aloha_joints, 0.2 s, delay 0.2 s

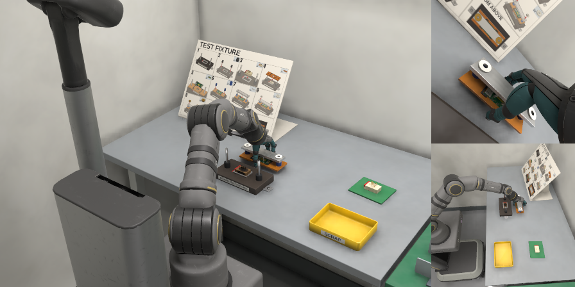R joints -32 49 -14 75 -13 24 39, 623 207 21, 0 2 -100, 100 -3 0, 61, tips 12 3 105, 20 77 106, 5 77 106. Torso joints 463. Base. Camera -611 -636 952, 66 56 -50, 62 -78 -5
[-0.556, 0.863, -0.239, 1.302, -0.227, 0.417, 0.675, 0.76, 0.012, 0.003, 0.105, 0.020, 0.077, 0.106, 0.005, 0.077, 0.106, 0.463, 0.000, 0.000, 0.000]

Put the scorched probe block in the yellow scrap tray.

[-0.552, 0.851, -0.235, 1.299, -0.226, 0.431, 0.668, 0.82, 0.012, 0.000, 0.105, 0.020, 0.080, 0.105, 0.005, 0.079, 0.106, 0.463, 0.000, 0.000, 0.000]
